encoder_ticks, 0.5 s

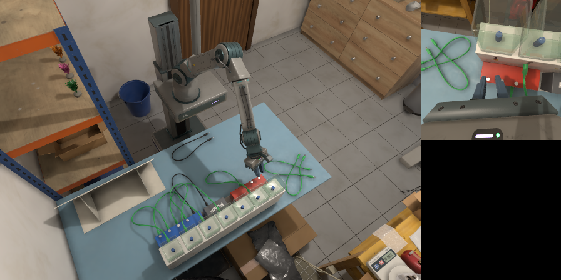R joints -21 41 -27 94 45 30 -46, 699 48 148, 41 10 -91, 24 -97 0, 20. Torso joints 509. Base. Camera 1020 -444 1266, -45 29 -84, 52 85 2
1806,2510,1744,3120,2560,2391,1528,20,509,0,0,2048

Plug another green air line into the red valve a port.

1749,2597,1809,2984,2524,2429,1515,20,508,0,0,2048
